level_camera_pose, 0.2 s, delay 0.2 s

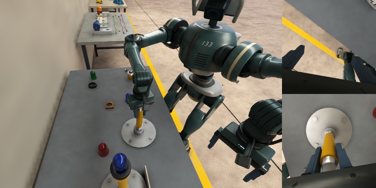R 18 533 458, 0 100 0, -90 0 -43, 32. L 291 440 203, 0 100 0, -57 0 82, 110. Base. Camera 684, 3 66 75, 100 -4 0
R505633365500600500410500457032 L573610301500600500443500582110 B500500500

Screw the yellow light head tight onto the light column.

R504633365499600500409499458076
